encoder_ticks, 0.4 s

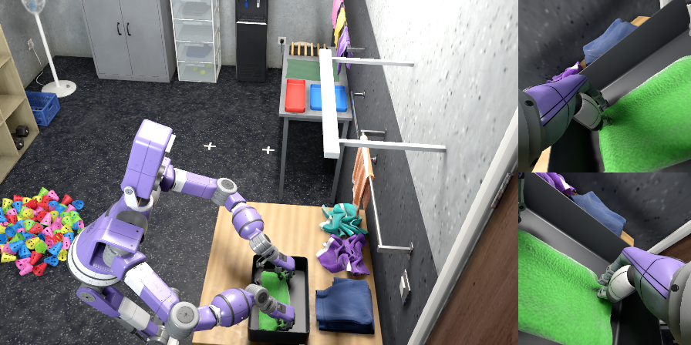R joints 94 39 -86 81 43 -51 55, 635 -181 811, 1 0 -100, 100 3 1, 5, tips 14 33 125, 22 52 126, 4 54 126, -13 49 122. L joints 92 18 -84 74 33 -65 69, 630 27 810, 1 0 -100, -100 -3 -1, 7, tips 14 -33 125, 21 -56 126, 5 -54 127, -12 -48 122. Torso joints 419. Base. Camera 595 -1127 2391, -5 75 -66, 100 9 2
3114,2493,1072,2965,2536,1468,2678,5,14,33,125,22,52,126,4,54,126,-13,49,122,3098,2251,1093,2893,2421,1309,2830,7,14,-33,125,21,-56,126,5,-54,127,-12,-48,122,419,0,0,2048

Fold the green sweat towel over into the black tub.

3114,2484,1073,2945,2542,1474,2667,49,15,13,124,21,79,126,5,80,125,-12,79,122,3098,2244,1095,2875,2424,1317,2821,49,15,-13,124,21,-80,125,4,-81,125,-12,-76,121,419,0,0,2048
